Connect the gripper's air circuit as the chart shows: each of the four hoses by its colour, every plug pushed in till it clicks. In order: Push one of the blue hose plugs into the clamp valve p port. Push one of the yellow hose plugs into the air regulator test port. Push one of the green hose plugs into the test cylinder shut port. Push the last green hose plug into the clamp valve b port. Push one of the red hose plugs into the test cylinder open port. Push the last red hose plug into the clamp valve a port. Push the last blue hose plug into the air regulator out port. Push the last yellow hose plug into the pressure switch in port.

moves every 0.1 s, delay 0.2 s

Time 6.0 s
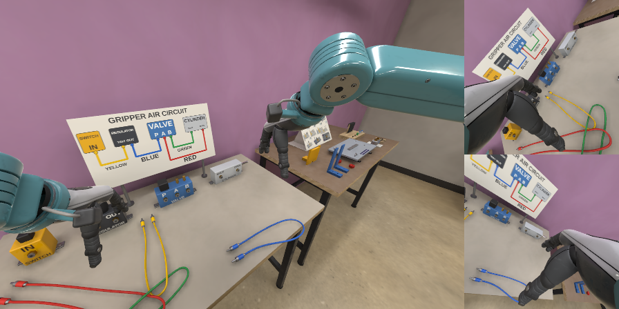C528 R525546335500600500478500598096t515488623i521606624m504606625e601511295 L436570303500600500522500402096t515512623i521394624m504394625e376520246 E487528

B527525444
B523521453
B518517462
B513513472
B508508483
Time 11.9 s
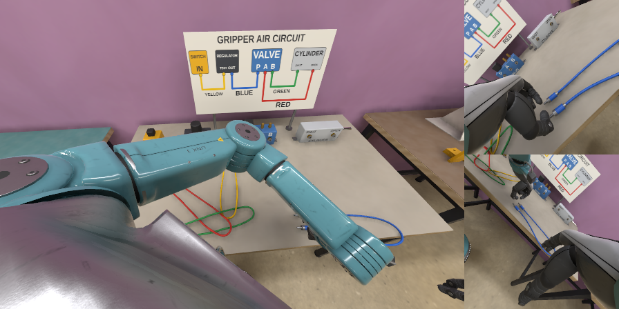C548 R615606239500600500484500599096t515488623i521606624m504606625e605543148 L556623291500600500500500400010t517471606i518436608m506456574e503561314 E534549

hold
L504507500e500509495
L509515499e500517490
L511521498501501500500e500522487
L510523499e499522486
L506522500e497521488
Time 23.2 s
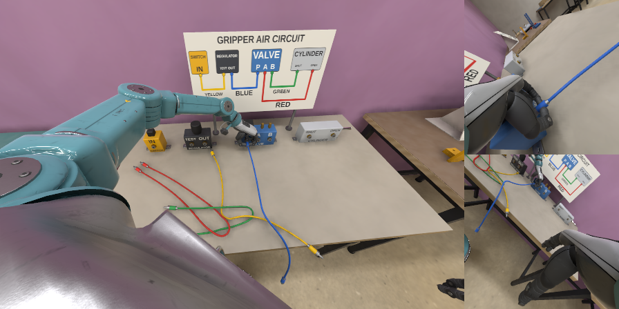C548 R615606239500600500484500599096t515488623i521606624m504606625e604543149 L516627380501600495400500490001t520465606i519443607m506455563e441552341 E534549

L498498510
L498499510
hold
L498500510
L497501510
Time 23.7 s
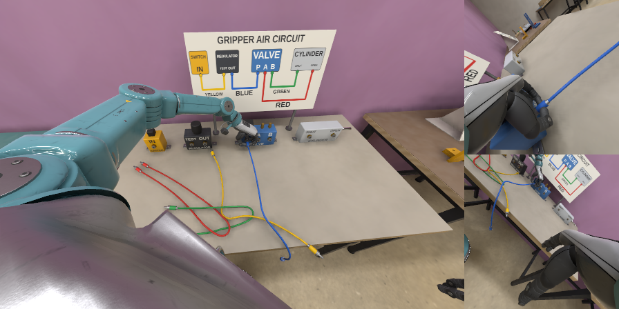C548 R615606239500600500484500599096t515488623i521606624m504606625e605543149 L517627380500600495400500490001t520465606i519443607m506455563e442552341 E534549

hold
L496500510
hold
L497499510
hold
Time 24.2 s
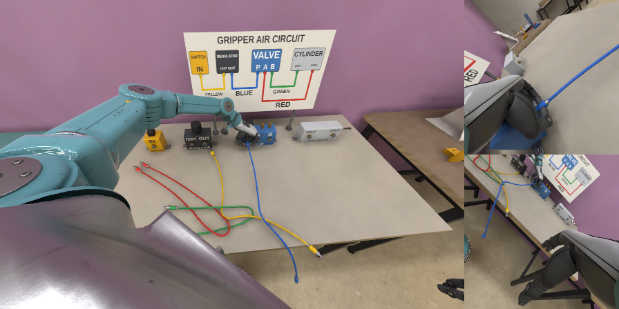C548 R615606239500600500484500599096t515488623i521606624m504606625e605543149 L517627380501600495400500490001t520465605i519443607m506455563e442552341 E534549

hold
hold
hold
L498499505
L499499500e496494501
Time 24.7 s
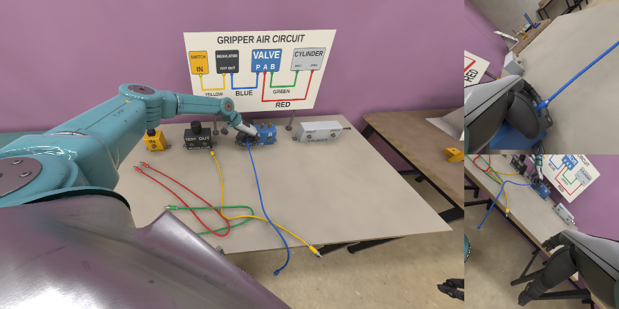C548 R615606239500600500484500599096t515488623i521606624m504606625e605543149 L517627380500600495400500490001t520465605i519443607m506455563e442552341 E534549

L499500498e497494501
L500500496
hold
L500500497
hold
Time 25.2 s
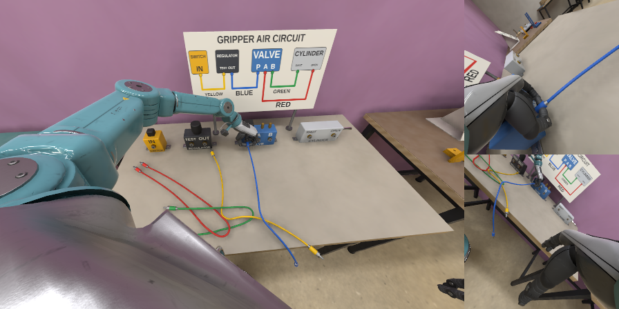C548 R615606239500600500484500599096t515488623i521606624m504606625e605543148 L517627378501600496401500489001t518464605i519443607m506455563e440550340 E534549

hold
hold
hold
hold
hold
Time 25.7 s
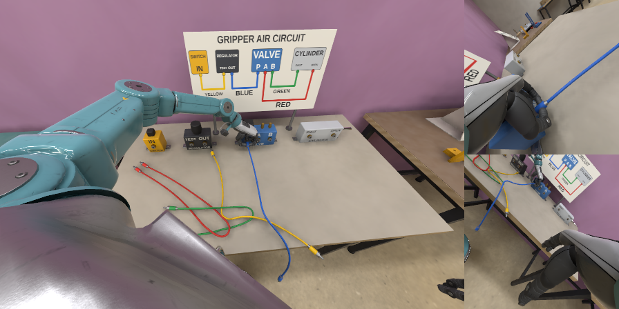C548 R615606239500600500484500599096t515488623i521606624m504606625e605543148 L517627378501600496401500489001t518464605i519443607m506455563e440550340 E534549

hold
L501500497500500500500t503483490
hold
hold
hold
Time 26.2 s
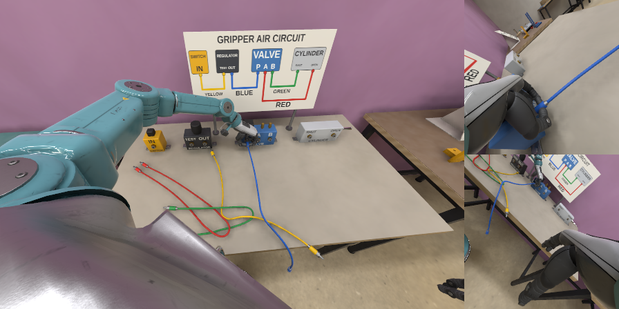C548 R615606239500600500484500599096t515488623i521606624m504606625e605543148 L517627378501600496401500488001t518464605i519443607m506455563e440550340 E534549

hold
hold
hold
hold
hold
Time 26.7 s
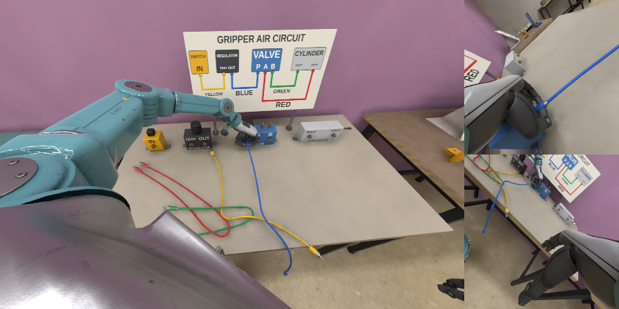C548 R615606239500600500484500599096t515488623i521606624m504606625e605543148 L517627378501600496401500488001t518464605i519443607m506455563e440550340 E534549

hold
hold
L500500499
hold
hold
hold
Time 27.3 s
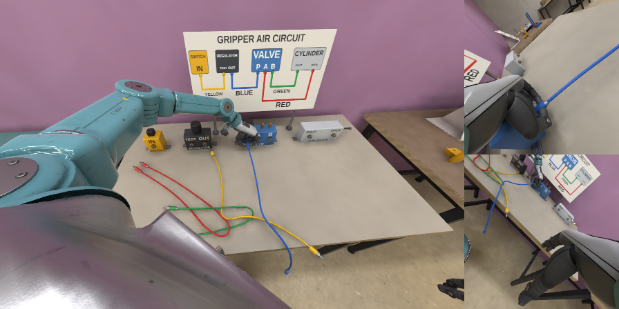C548 R615606239500600500484500599096t515488623i521606624m504606625e605543148 L517627378501600496401500489001t518464605i519443607m506455563e440550340 E534549

L500500500
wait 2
Lt503483490i503516490
Lt503486493i503513493
Lt501495497i501505497
Lt499500500i500501500
Lt499501500i500499500
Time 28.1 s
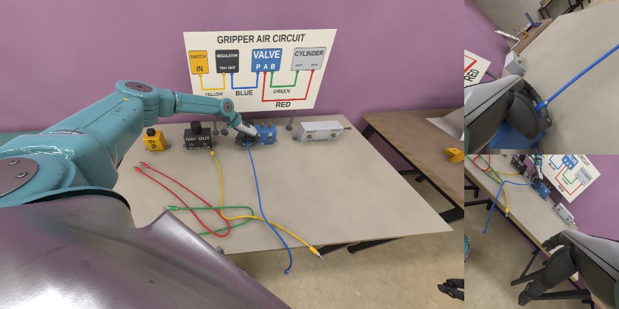C548 R615606239500600500484500599096t515488623i521606624m504606625e605543148 L517627378501600496401500489002t519465606i518442607m506455563e440550340 E534549

Lt500502500i500499500
Lt500503500i500499499
Lt500504500i500497499
Lt500504500i500497499
Lt500501500
Li500498500m500501505
L500499499t499500500i499498501m500502507
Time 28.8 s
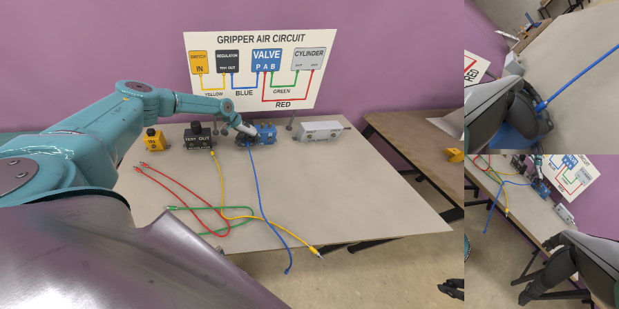C548 R615606239500600500484500599096t515488623i521606624m504606625e605543148 L517627378501600496401500489009t518471606i518438607m506455563e440550340 E534549

L500491496m500501509
L499482492
L487477490500496500500m500499504
L472477491501492500500
L457484495501488500500m500500502
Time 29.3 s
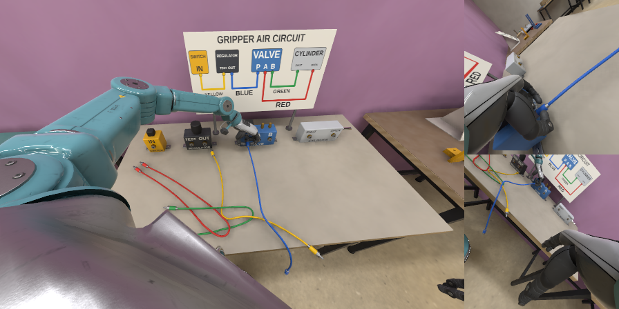C548 R615606239500600500484500599096t515488623i521606624m504606625e605543148 L516622376501600496401500488009t517471606i518435608m506457572e435546340 E534549

L450494498501486501500e456485486
L448504500501486501500e460490484
L452508501501487501500
L466513500501491501500
L482515500501495500500
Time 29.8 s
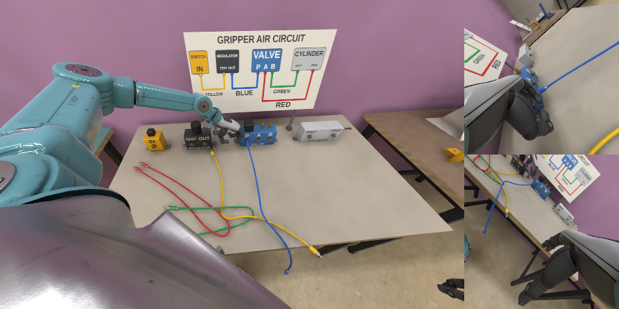C548 R615606239500600500484500599096t515488623i521606624m504606625e605543148 L493618374501600499406500466010t517471606i518435608m507457574e413539333 E534549

L493511500
hold
hold
L500500500
hold
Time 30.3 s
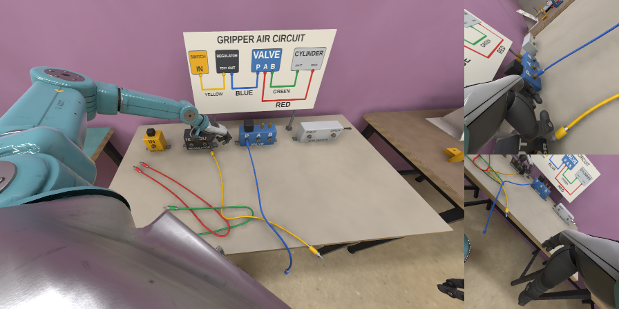C548 R615606239500600500484500599096t515488623i521606624m504606625e605543148 L485623375501600500409501460010t517471606i518435608m507457574e410540331 E534549

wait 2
L493506499500500501500
L486513497
L480519495
L480522495
L485522497
L492519499
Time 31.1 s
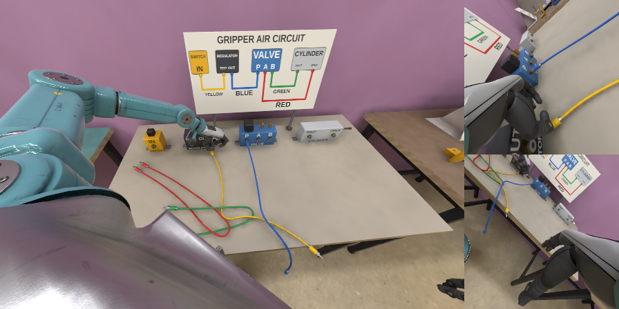C548 R615606239500600500484500599096t515488623i521606624m504606625e605543148 L479628373500600500409500460010t517471606i518435608m507457574e408542329 E534549

L498514499
L500510500
L500505500
hold
hold
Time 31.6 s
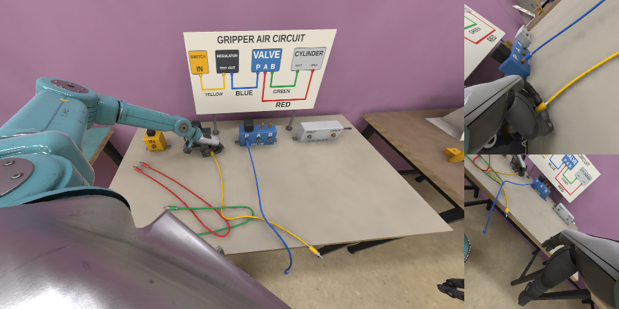C548 R615606239500600500484500599096t515488623i521606624m504606625e605543148 L476636372500600500408500460009t517471606i518436607m507457574e409545330 E534549

Lt500495501i500504501
hold
hold
Li500505501
hold
Lt501500498i501503498
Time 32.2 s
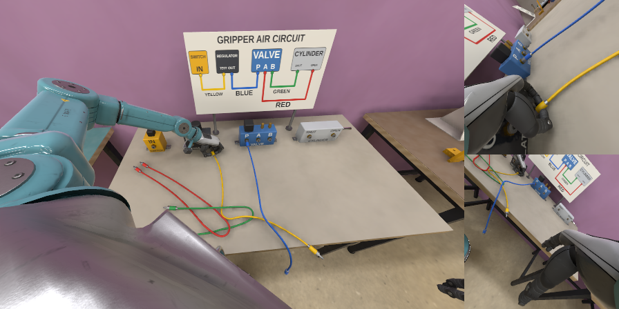C548 R615606239500600500484500599096t515488623i521606624m504606625e605543148 L476636373500600500409500460003t517466607i518439608m507457574e408545330 E534549

Lt501491494i502508494m500500497
Lt502484490i503514490
Lt502483490i503515491m500500497
Lt502483491i502516492m500500497
Li502516492m500500497
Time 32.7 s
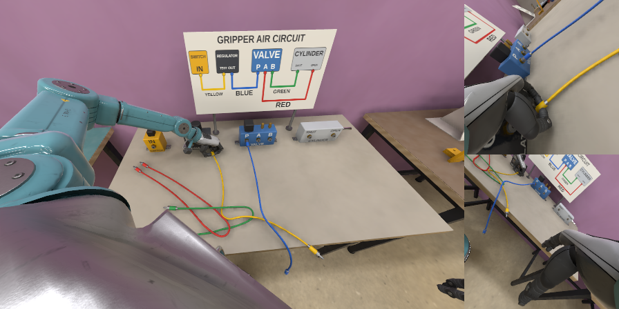C548 R615606239500600500484500599096t515488623i521606624m504606625e605543148 L476636372500600500409500460000t518465605i520442606m507457572e409545330 E534549

L500501500m500500497
Li502516491m500500497
L500500499
L501496493t503483490m500500497
L501489487
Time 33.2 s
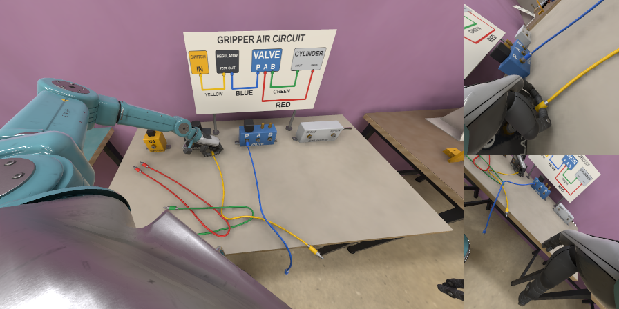C548 R615606239500600500484500599096t515488623i521606624m504606625e605543148 L476636372500600500409500460000t517464605i519443606m507457567e408545330 E534549

L499475484500501500500
L494466483500503500500i503516490m500499498
L484471477500507500500
L475483471500511500500
L469494468499514500500
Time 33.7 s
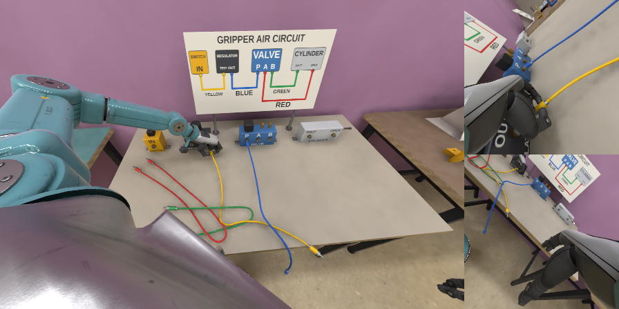C548 R615606239500600500484500599096t515488623i521606624m504606625e605543148 L475626365500600500407500462000t518464605i519442607m507456564e399541322 E534549

L468500470499515500500
L468505477499514500500
L471509487500513500500
L481510501500508500500
L492509510
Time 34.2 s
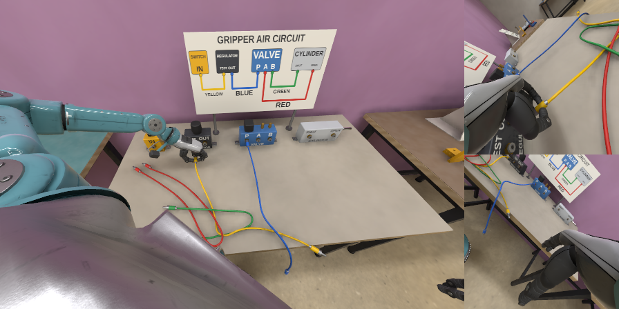C548 R615606239500600500484500599096t515488623i521606624m504606625e605543148 L459624351500600500401500486000t518464605i519442607m507456563e387540310 E534549

L499505510
hold
hold
L500500500
hold
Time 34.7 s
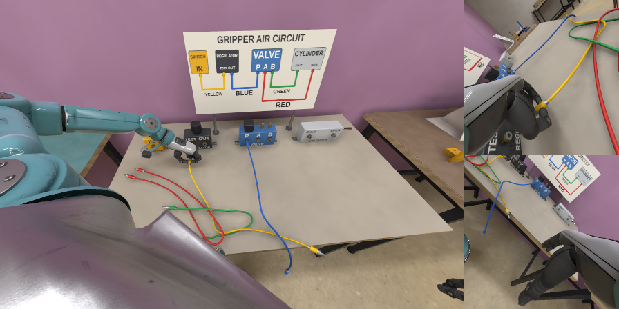C548 R615606239500600500484500599096t515488623i521606624m504606625e605543148 L455627353500600500400500490000t518464605i519442607m507456563e389540312 E534549

hold
hold
hold
L499500509499501500500
L498500519498502500500
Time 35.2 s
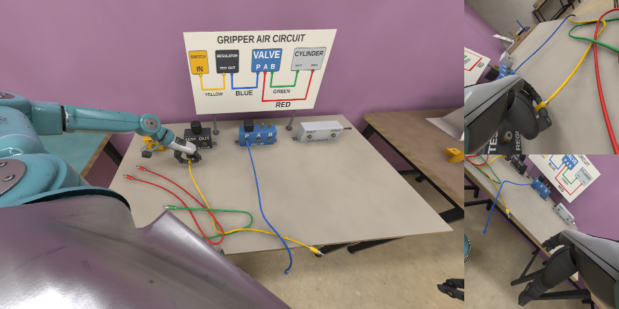C548 R615606239500600500484500599096t515488623i521606624m504606625e605543148 L455627353500600500400500490000t518464605i519442607m507456563e389540312 E534549

L497500526498503500500
L497500527498503500500
L498500524
L499500520499501500500
L499500514
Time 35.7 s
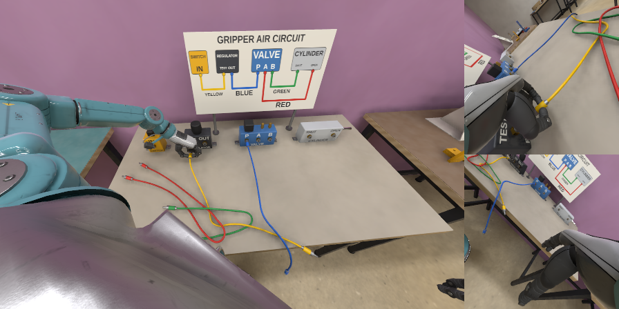C548 R615606239500600500484500599096t515488623i521606624m504606625e605543148 L454627364500600497400500494000t518464605i519442607m507456563e395541319 E534549

L499500510
L499501508
L499500507
L499500506
Lt501484491i504516489m500499499
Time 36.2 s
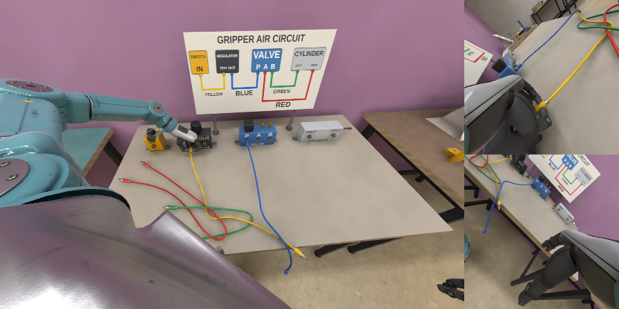C548 R615606239500600500484500599096t515488623i521606624m504606625e605543148 L454627370500600496400500495000t519464605i519442607m507456563e399542323 E534549

hold
hold
hold
hold
hold
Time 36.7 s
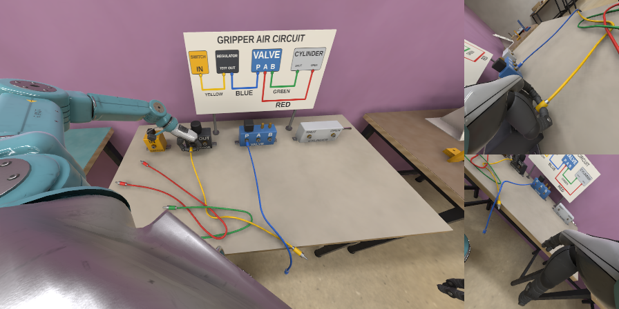C548 R615606239500600500484500599096t515488623i521606624m504606625e605543148 L453627371500600496400500495001t519464605i519442607m507455562e399542323 E534549

hold
hold
L499499506501500500500
L498499510
L498499511
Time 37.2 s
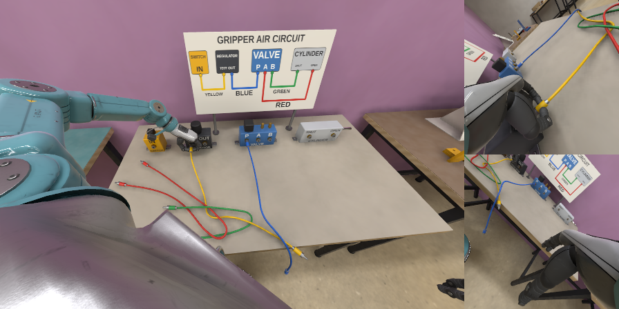C548 R615606239500600500484500599096t515488623i521606624m504606625e605543148 L453627371500600496400500495001t519464605i519442607m507455562e399542323 E534549

L498499510501500499500
L498499511
L498499513
hold
hold
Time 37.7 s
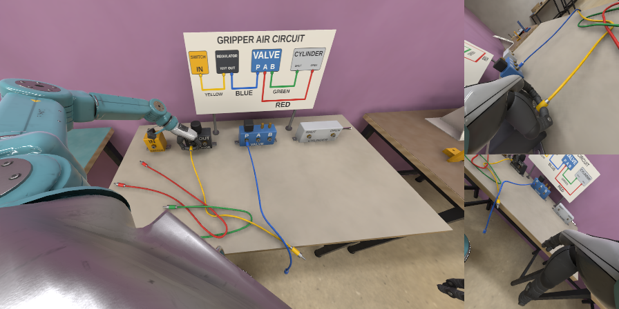C548 R615606239500600500484500599096t515488623i521606624m504606625e605543149 L453627373500600497400500497001t520464605i519443606m507455562e401543325 E534549

hold
hold
hold
hold
L499499504
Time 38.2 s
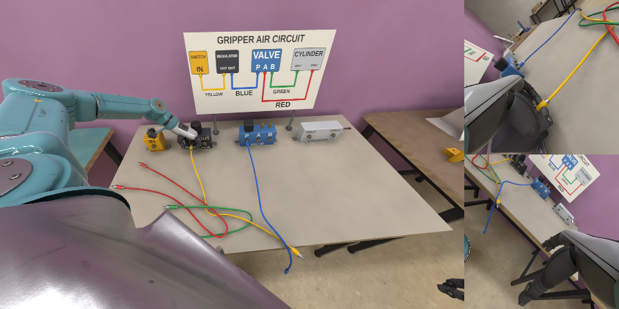C548 R615606239500600500484500599096t515488623i521606624m504606625e605543149 L453627374500600497400500496001t520465605i519443606m507455562e401543325 E534549

L500499500
L500500498
L501500497
L501500497
L501500497499500500500
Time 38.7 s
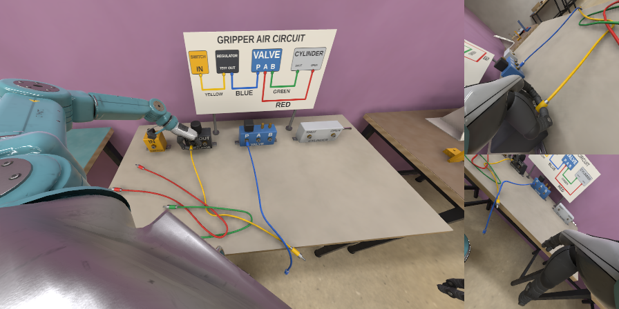C548 R615606239500600500484500599096t515488623i521606624m504606625e605543148 L453627373501600498400500496001t519465605i519443606m507455562e400542323 E534549

hold
hold
hold
hold
Lt502483490i503516491
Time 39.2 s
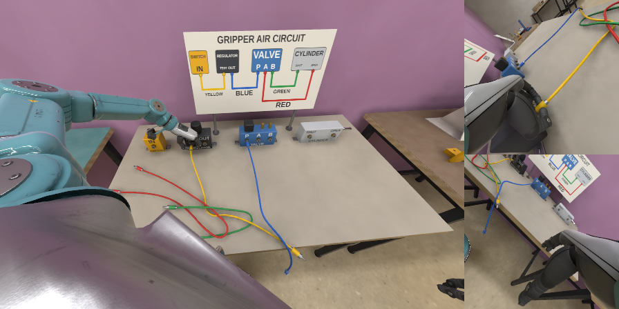C548 R615606239500600500484500599096t515488623i521606624m504606625e605543148 L453627373501600498400500495001t518465605i519443606m507455562e400542323 E534549

hold
L500500500500500500500
hold
hold
hold
